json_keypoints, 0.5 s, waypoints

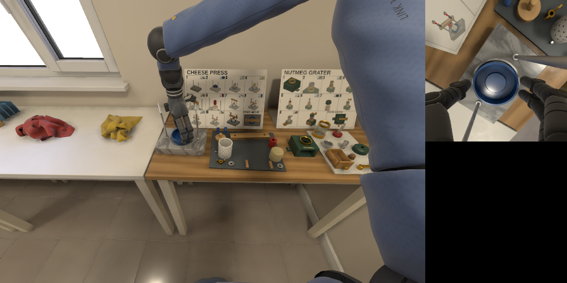R 708 70 902, 1 -1 -100, -92 -40 -1, 99, tips 0 -63 177, 15 58 178, -15 59 178. Base. Head -6 42. Camera 140 -11 1349, 73 -8 -68, -11 -99 0
{"arm": {"points": [706.6, 71.5, 1022.0, 762.7, 94.0, 902.6, 653.8, 47.0, 901.5], "thumb": [0.0, -62.9, 176.8], "index": [15.2, 57.7, 178.1], "middle": [-15.2, 58.8, 177.8]}, "base": [0.0, 0.0, 0.000], "head": [-0.106, 0.738]}

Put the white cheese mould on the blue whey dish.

{"arm": {"points": [710.1, 50.5, 1098.4, 770.6, 74.5, 979.3, 654.3, 24.2, 977.5], "thumb": [0.0, -64.4, 176.7], "index": [15.2, 63.6, 178.1], "middle": [-15.2, 63.7, 177.8]}, "base": [0.0, 0.3, 0.000], "head": [-0.097, 0.726]}
